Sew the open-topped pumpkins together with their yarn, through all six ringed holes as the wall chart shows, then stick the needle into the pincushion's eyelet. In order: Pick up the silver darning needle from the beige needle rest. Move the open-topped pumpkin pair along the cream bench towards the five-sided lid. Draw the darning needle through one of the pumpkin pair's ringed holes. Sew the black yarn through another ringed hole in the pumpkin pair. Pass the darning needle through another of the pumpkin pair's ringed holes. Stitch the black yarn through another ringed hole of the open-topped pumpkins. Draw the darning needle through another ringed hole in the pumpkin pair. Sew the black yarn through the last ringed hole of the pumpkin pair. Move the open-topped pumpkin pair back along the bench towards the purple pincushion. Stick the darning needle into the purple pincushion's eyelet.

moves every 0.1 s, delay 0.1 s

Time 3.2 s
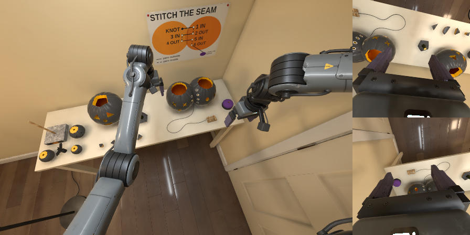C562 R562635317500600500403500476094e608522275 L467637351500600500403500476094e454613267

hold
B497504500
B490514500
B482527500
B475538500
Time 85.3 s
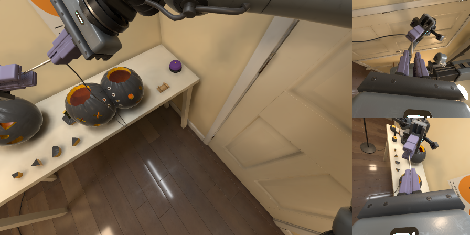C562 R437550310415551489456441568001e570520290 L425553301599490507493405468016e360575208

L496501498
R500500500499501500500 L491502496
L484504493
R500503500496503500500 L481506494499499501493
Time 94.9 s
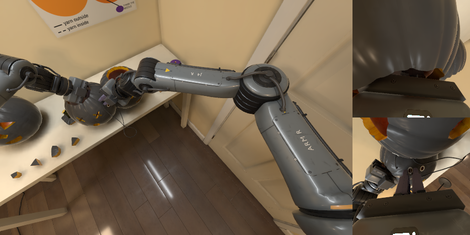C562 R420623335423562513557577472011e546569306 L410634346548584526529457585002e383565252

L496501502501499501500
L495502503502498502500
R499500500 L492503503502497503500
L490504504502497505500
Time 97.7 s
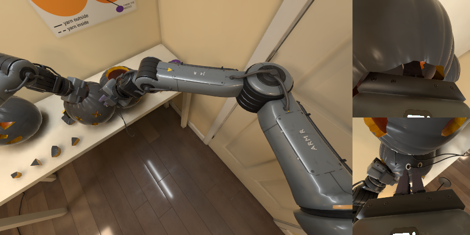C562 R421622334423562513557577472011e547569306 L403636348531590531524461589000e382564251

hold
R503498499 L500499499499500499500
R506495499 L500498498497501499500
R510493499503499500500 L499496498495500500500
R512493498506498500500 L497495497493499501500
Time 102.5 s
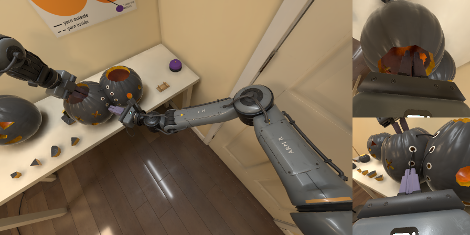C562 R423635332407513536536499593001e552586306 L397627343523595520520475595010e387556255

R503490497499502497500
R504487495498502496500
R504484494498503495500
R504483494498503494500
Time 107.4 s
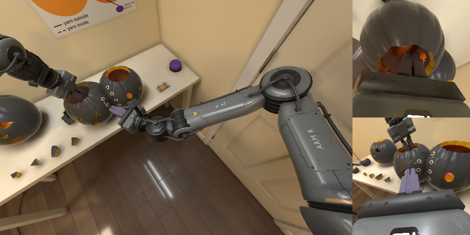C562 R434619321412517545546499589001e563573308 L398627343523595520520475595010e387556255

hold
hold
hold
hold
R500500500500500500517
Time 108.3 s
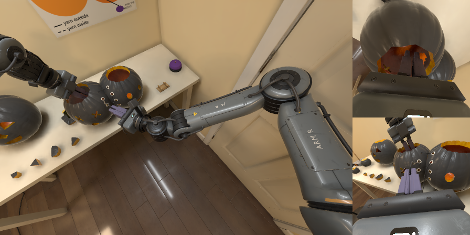C562 R434618322412517545545499589017e564573308 L398627343523595520520475595010e387556255

hold
hold
hold
hold
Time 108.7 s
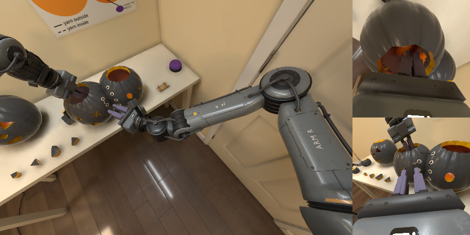C562 R434618322412517545545499589018e564573308 L398627343523595520520475595010e387556255

hold
R501499500
R502498499499500500500
R503496498497501500500
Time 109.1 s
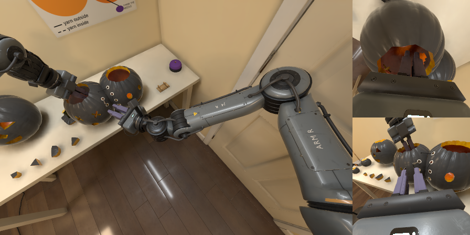C562 R434618321412517545545500589018e564573308 L398627343523595520520475595010e387556255

R503496499493504500500
R500497499487506500500
R497499500481508500500
R495499501478510500500
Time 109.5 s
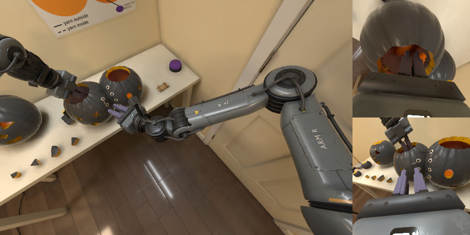C562 R435617321415524547551513585018e565573308 L398627343523595520520475595010e387556255

R494499502476511500500
R494500502475511500500e488507500
R495500501475511500500e484505498
R495500500475511500500e482506498
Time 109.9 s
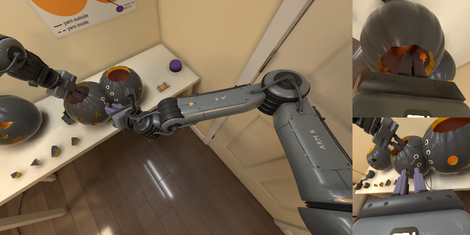C562 R432617322423541549563542565018e560576308 L398627343523595520520475595010e387556255

R495500500475512500500e480503499
R495500500476512500500
R495500500478510500500
R495500499480509500500
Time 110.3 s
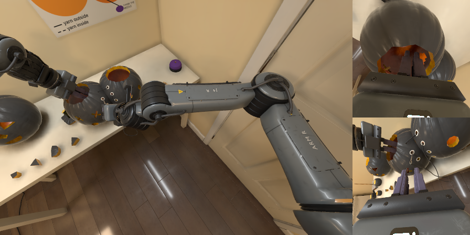C562 R430616322431558543572561534018e552577307 L398627343523595520520475595010e388556255

R496500499486506500500
R498500500492503500500
R500500500496502499500
hold
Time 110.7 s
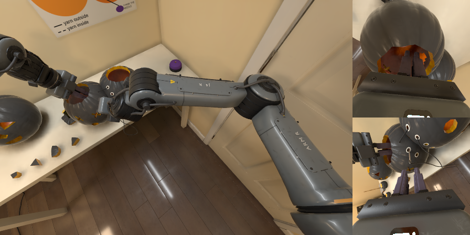C562 R429616322434566536574566516018e548577306 L398627343523595520520475595010e388556255

hold
hold
R499501502
R497502504500499500500
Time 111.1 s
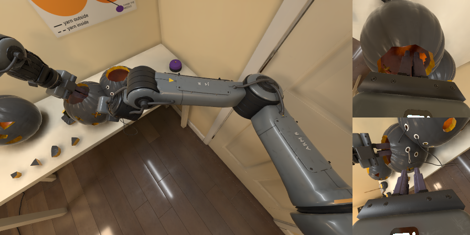C562 R429616321434566536574565515018e548577306 L398627343523595520520475595010e387556255

R496503506
R495504508500499500500
R494505509
R494505509500499500500
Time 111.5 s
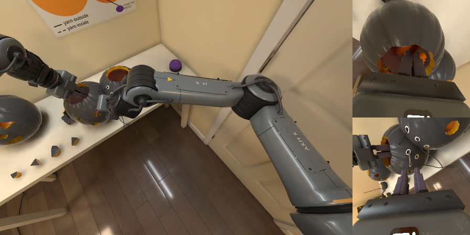C562 R427618324434566535574565516018e547578306 L398627343523595520520475595010e387556255

R495504507
R496503504
R497502503
hold
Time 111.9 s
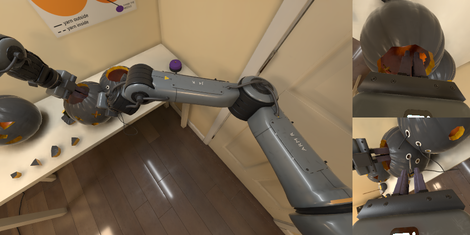C562 R424619327434566535574565517018e545579306 L398627343523595520520475595010e387556255

hold
R501500500500500500482
hold
hold
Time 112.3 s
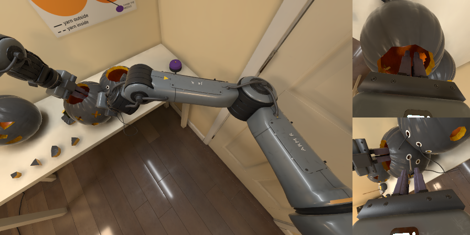C562 R424620327434566535574565517017e545579306 L398627343523595520520475595010e387556255

hold
hold
hold
hold
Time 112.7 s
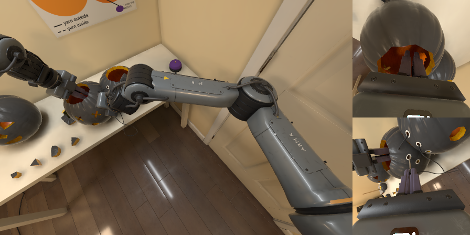C562 R424620327434566535574565517003e545579306 L398627343523595520520475595010e387556255

hold
hold
hold
hold
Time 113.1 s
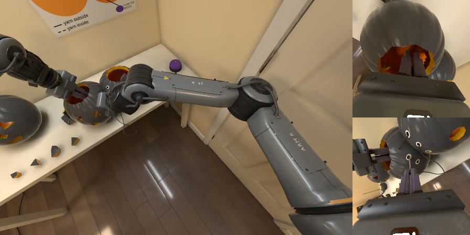C562 R424620327434566535574565517003e545579306 L398627343523595520520475595010e387556255

hold
hold
R500500501498501501500
R500499501495502502500
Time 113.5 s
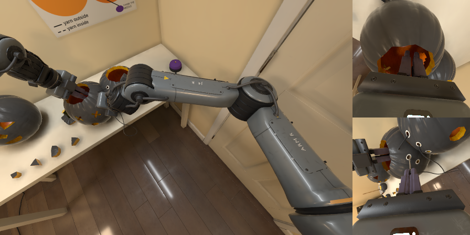C562 R424620327434566534574565516003e545579306 L398627343523595520520475595010e387556255

R500498502492503504500
R500497502489504506500
R500497502487504506500
R500496502487504506500
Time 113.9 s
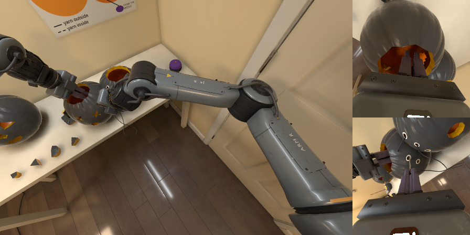C562 R424619328431566529570572503003e547582306 L398627343523595520520475595010e387556255

R500496503487505507500
R500497503487505507500
R500497503487504506500
R500498504488504506500
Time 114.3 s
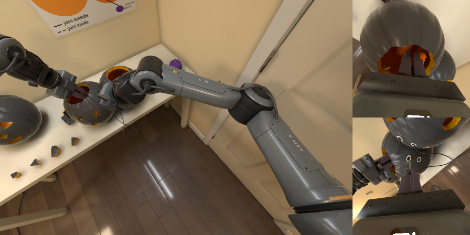C562 R424617329426564522563577485003e548585305 L398627343523595520520475595010e387556255

R498501505491503505500
R496503505494502503500
R494506506
R493507507
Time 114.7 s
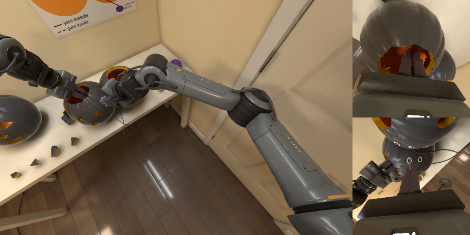C562 R423618332423562516556578471001e548588305 L398627343523595520520475595010e387556255

R493508507
R493508507
R494507506
R495505505
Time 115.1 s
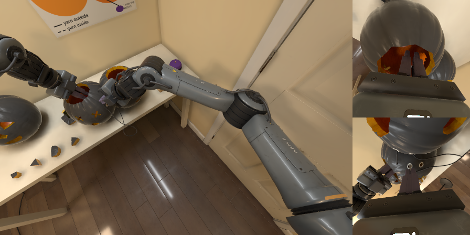C562 R420621335423562516556578471001e544589304 L398627343523595520520475595010e387556255

R496503503
R498502502500501500500
R499502501
hold
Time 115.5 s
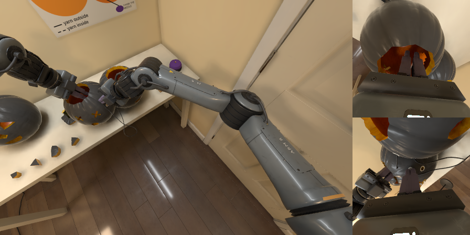C562 R419623336423562516556578471001e543589303 L398627343523595520520475595010e387556255

R500500500
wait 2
L500502501
L501505501499500500500
L502508502497500499500
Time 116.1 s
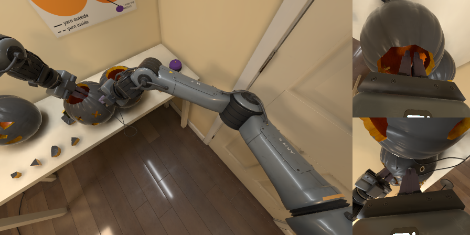C562 R419623336423562516556578471001e543589303 L398628343523595520520476595010e388556256

L503511504496500499500
L506511504498501498500
L508508503501503496500
R500500500 L509505503504505494500
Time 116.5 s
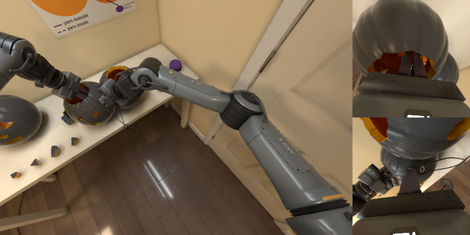C562 R419623336423562516556578471001e543589303 L399632344526595516521479595010e392558260

L511503503505506493500
L511502502506507493500
L511502503507507493500
L511502502506507493500
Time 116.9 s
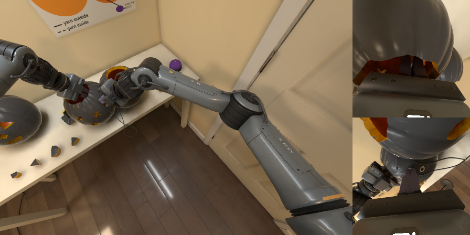C562 R419623336423562516556578471001e543589303 L404634346538590520527468591010e388562257

L511502501505506493500
L508501502505505495500
L506500501504504497500
L505500501502502498500
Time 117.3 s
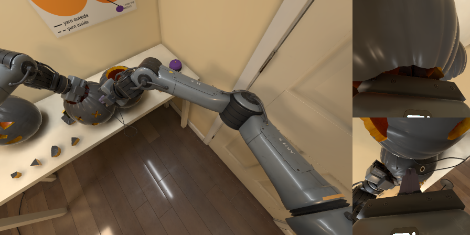C562 R419623336423562516556578471001e543589303 L408634346547585524532459585010e386565255

hold
hold
L502500501500500500490
hold
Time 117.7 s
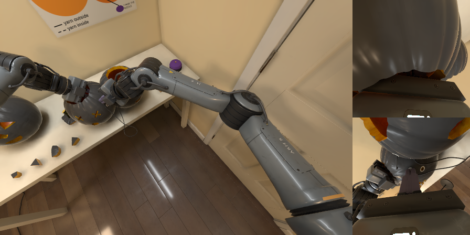C562 R419623336423562516556578471001e543589304 L409634346549584524532457584010e385565255

hold
hold
hold
hold
hold
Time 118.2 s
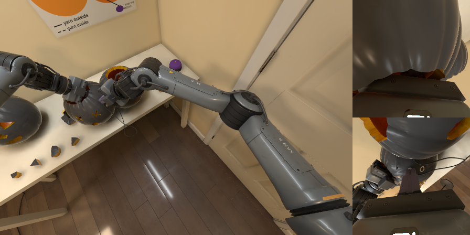C562 R419623336423562516556577471001e543589303 L409634347549584524532457585002e386565255

hold
R500500500500500500511
hold
hold
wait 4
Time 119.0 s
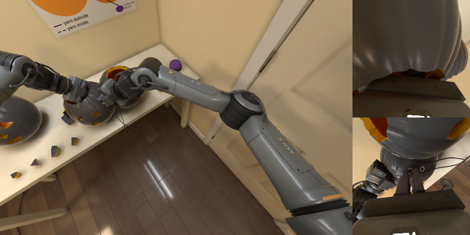C562 R419623336423562516556577471011e543589303 L409634347549584524532457585002e386565255

hold
hold
hold
hold
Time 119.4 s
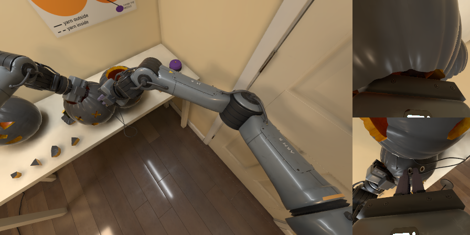C562 R419623336423562516556577471011e543589303 L409634347549584524532457585002e385565255

hold
hold
hold
hold
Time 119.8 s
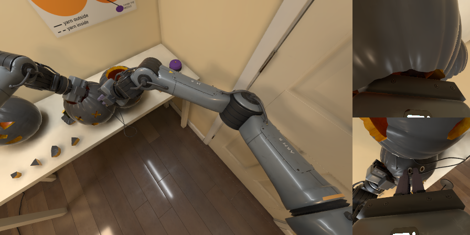C562 R419623336423562516556577471011e543589303 L409634347549584524532457585002e385565255

hold
hold
hold
hold
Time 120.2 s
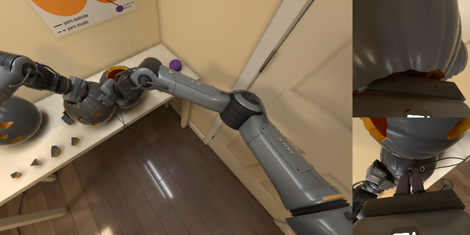C562 R419623336423562516556577471011e543589303 L409634347549584524532457585002e385565255

hold
hold
hold
hold
hold
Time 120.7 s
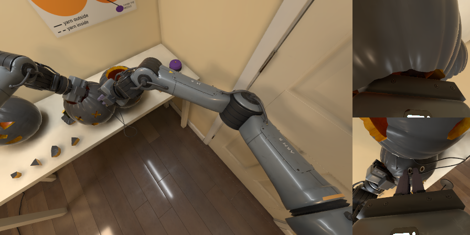C562 R419623336423562516556577471011e543589303 L409634347549584524532457585002e385565255

L499500500
L498500501501499501500
L498500502502498501500
L498500502502498501500
L498501501
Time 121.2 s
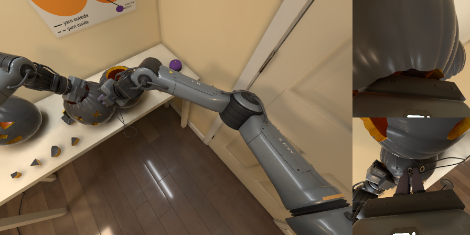C562 R419623336423562516556577471011e543589304 L408634347547584527531456584002e384565253

L499501501501499500500
hold
hold
hold
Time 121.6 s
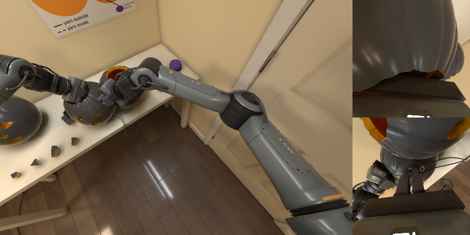C562 R419623336423562516556577471011e543589303 L408635347547584528530455584002e383566253

L499500500
L499500501500499501500
L498501502501499502500
L497501503502499502500
L495501503501498503500
L494501502501497505500
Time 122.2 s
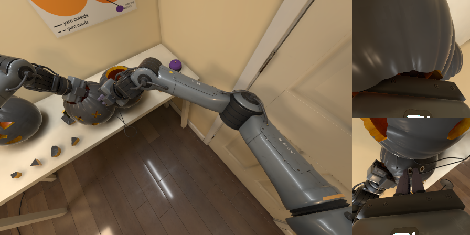C562 R419623336423562516556577471011e543589303 L407635348544585530530455584002e383566252

L494501501500496505500
R501499499 L494502499498494505500
R503497498 L494502499497494505500
R505495496 L495501500498496504500
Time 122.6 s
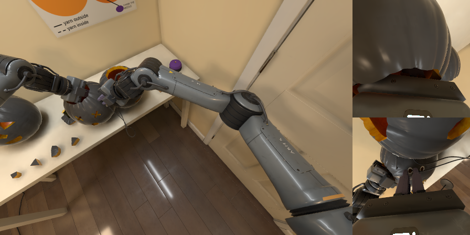C562 R419623336423562516556577471011e544589304 L404636348535588532527458587002e383565252

R505494495 L497500500499498503500
R505494495 L499500499499499502500
R504496497
R502498499
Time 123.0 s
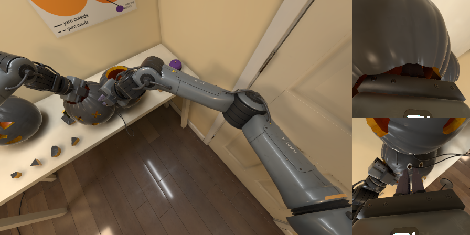C562 R421620334423562516556578471011e546589304 L403636348531590531526461588002e383564252

R500499499
hold
hold
hold
